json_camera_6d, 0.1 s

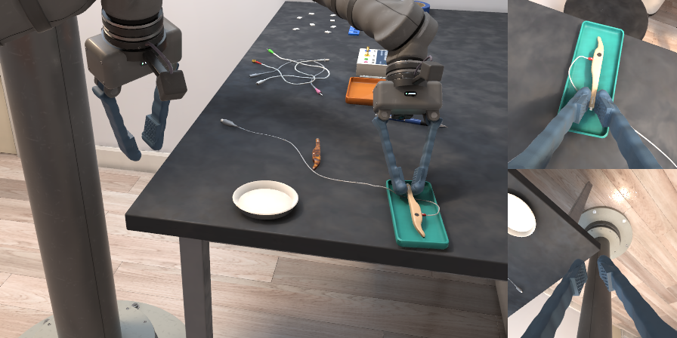R -143 -35 758, -9 69 72, -75 43 -50, 16. L 237 27 916, -2 99 -14, -100 -2 3, 6. Camera 487, 0 -88 -48
{"right": {"position": [-0.143, -0.035, 0.758], "rotation": [0.657, 0.582, -0.480, -0.749, 0.430, -0.504], "gripper": 0.016}, "left": {"position": [0.237, 0.027, 0.916], "rotation": [-0.025, -0.139, -0.990, -0.999, -0.016, 0.027], "gripper": 0.006}}

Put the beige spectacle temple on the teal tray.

{"right": {"position": [-0.143, -0.035, 0.759], "rotation": [0.657, 0.582, -0.480, -0.749, 0.430, -0.504], "gripper": 0.016}, "left": {"position": [0.237, 0.027, 0.916], "rotation": [-0.024, -0.131, -0.991, -0.999, -0.019, 0.026], "gripper": 0.017}}
